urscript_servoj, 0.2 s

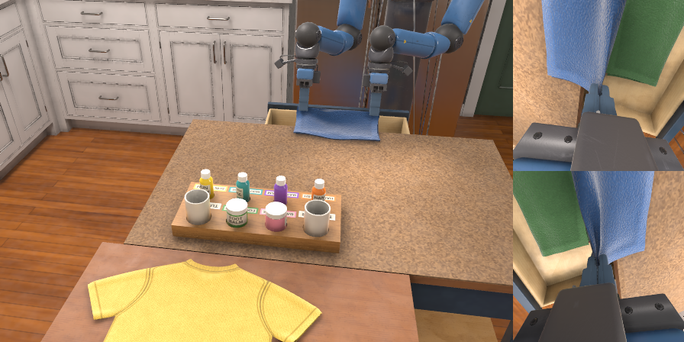R joints 25 -1 114 7 -99 -113, 447 -360 848, 27 0 -96, 96 0 27, 5. L joints -49 19 88 -12 -97 -44, 449 -137 847, 28 0 -96, -96 1 -28, 4. Torso joints 668. Base. Camera 1828 -295 1541, -81 -13 -57, -15 99 -1
servoj([0.4428, -0.0123, 1.9969, 0.1222, -1.7321, -1.9763]) # right
rq_move(241) # right
servoj([-0.8540, 0.3331, 1.5432, -0.2121, -1.6887, -0.7677]) # left
rq_move(243) # left
set_torso([0.668])
set_base([0.000, 0.000, 0.0000])

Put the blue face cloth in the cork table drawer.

servoj([0.4483, -0.0313, 1.9937, 0.1154, -1.7212, -1.9814]) # right
rq_move(242) # right
servoj([-0.8638, 0.3170, 1.5429, -0.2069, -1.6799, -0.7543]) # left
rq_move(244) # left
set_base([0.000, 0.000, -0.0001])
